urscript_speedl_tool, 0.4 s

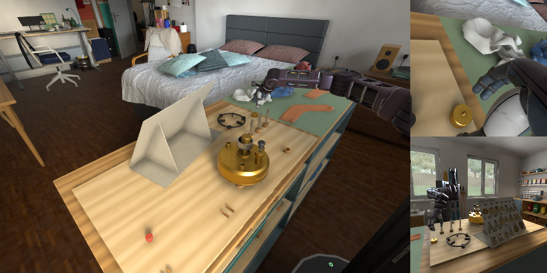R 265 470 965, -16 99 0, 9 1 100, 50, tips 12 7 104, 20 70 105, 6 70 105, -8 34 55, -18 33 50. Base. Camera 573, -1 58 82, 100 1 0

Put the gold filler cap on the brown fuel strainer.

speedl(in_tool([-0.023, 0.051, 0.084, -0.04, 0.03, 0.26]), a=5)
rq_move(95)
set_thumb([0.000, 0.000, 0.000])
set_index([0.000, 0.000, 0.000])
set_middle([0.000, 0.000, 0.000])
set_ring([0.000, 0.000, 0.000])
set_little([0.000, 0.000, 0.000])
set_base([0.000, 0.000, 0.000])
